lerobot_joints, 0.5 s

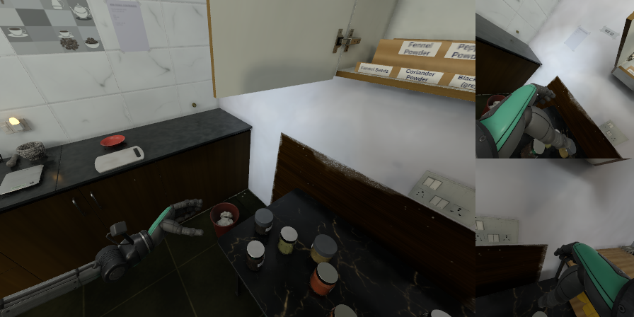R joints -21 14 49 115 -6 -60 65, 268 -666 1059, 41 -27 -87, -4 -96 28, 92, tips 15 -6 124, 22 101 125, 3 101 125, -13 101 122, -28 100 104. L joints 14 65 -54 110 56 17 79, 426 116 1077, 18 -97 -15, -98 -18 0, 90, tips 15 6 124, 21 -99 125, 4 -99 125, -13 -99 122, -27 -98 106. Torso joints 454. Base. Head 0 36. Camera 88 0 1529, 81 0 -58, 0 -100 0
{"right_j1.pos": -20.9, "right_j2.pos": 14.3, "right_j3.pos": 48.9, "right_j4.pos": 114.7, "right_j5.pos": -5.8, "right_j6.pos": -59.8, "right_j7.pos": 65.1, "right_grip.pos": 96, "right_thumb_x.pos": 15.3, "right_thumb_y.pos": -6.5, "right_thumb_z.pos": 124.2, "right_index_x.pos": 21.6, "right_index_y.pos": 100.6, "right_index_z.pos": 125.3, "right_middle_x.pos": 3.4, "right_middle_y.pos": 100.6, "right_middle_z.pos": 125.5, "right_ring_x.pos": -12.6, "right_ring_y.pos": 100.6, "right_ring_z.pos": 121.9, "right_little_x.pos": -27.8, "right_little_y.pos": 100.4, "right_little_z.pos": 104.5, "left_j1.pos": 13.5, "left_j2.pos": 64.9, "left_j3.pos": -54.3, "left_j4.pos": 110.1, "left_j5.pos": 55.9, "left_j6.pos": 16.8, "left_j7.pos": 79.1, "left_grip.pos": 94, "left_thumb_x.pos": 15.3, "left_thumb_y.pos": 6.1, "left_thumb_z.pos": 124.4, "left_index_x.pos": 21.0, "left_index_y.pos": -99.2, "left_index_z.pos": 125.3, "left_middle_x.pos": 4.2, "left_middle_y.pos": -99.1, "left_middle_z.pos": 124.8, "left_ring_x.pos": -13.0, "left_ring_y.pos": -99.3, "left_ring_z.pos": 121.6, "left_little_x.pos": -27.4, "left_little_y.pos": -98.0, "left_little_z.pos": 105.6, "t1.pos": 453.7, "forward.pos": 0.0, "left.pos": 0.0, "turn_left.pos": 0.0, "pan.pos": -0.1, "tilt.pos": 35.5}

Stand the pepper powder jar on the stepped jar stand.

{"right_j1.pos": -21.8, "right_j2.pos": 22.1, "right_j3.pos": 39.8, "right_j4.pos": 91.0, "right_j5.pos": 1.7, "right_j6.pos": -51.0, "right_j7.pos": 54.1, "right_grip.pos": 96, "right_thumb_x.pos": 15.4, "right_thumb_y.pos": -6.5, "right_thumb_z.pos": 124.2, "right_index_x.pos": 21.5, "right_index_y.pos": 101.2, "right_index_z.pos": 125.3, "right_middle_x.pos": 3.5, "right_middle_y.pos": 100.7, "right_middle_z.pos": 125.5, "right_ring_x.pos": -12.6, "right_ring_y.pos": 100.8, "right_ring_z.pos": 121.8, "right_little_x.pos": -27.8, "right_little_y.pos": 100.6, "right_little_z.pos": 104.6, "left_j1.pos": 13.6, "left_j2.pos": 64.8, "left_j3.pos": -54.4, "left_j4.pos": 110.0, "left_j5.pos": 55.8, "left_j6.pos": 16.9, "left_j7.pos": 79.2, "left_grip.pos": 94, "left_thumb_x.pos": 15.4, "left_thumb_y.pos": 6.5, "left_thumb_z.pos": 123.9, "left_index_x.pos": 21.0, "left_index_y.pos": -99.0, "left_index_z.pos": 125.2, "left_middle_x.pos": 4.2, "left_middle_y.pos": -99.7, "left_middle_z.pos": 124.8, "left_ring_x.pos": -13.0, "left_ring_y.pos": -99.4, "left_ring_z.pos": 121.6, "left_little_x.pos": -27.7, "left_little_y.pos": -99.2, "left_little_z.pos": 105.1, "t1.pos": 454.9, "forward.pos": 0.0, "left.pos": 0.0, "turn_left.pos": 0.0, "pan.pos": 0.0, "tilt.pos": 35.5}
